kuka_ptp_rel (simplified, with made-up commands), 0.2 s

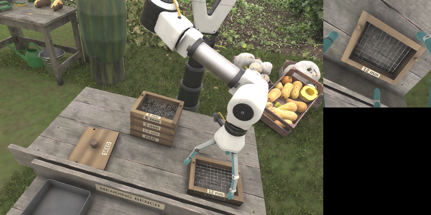R joints 82 8 -105 66 89 -72 -22, 664 15 875, 0 0 -100, 15 99 0, 175, tips 0 -96 199, 83 48 200, -84 48 199. Torso joints 452. Camera 1041 -203 1460, -75 3 -66, -5 99 10

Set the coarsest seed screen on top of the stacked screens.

PTP_REL {A1 -0.89, A2 -0.64, A3 -0.16, A4 -1.47, A5 -0.31, A6 0.56, A7 -0.64}
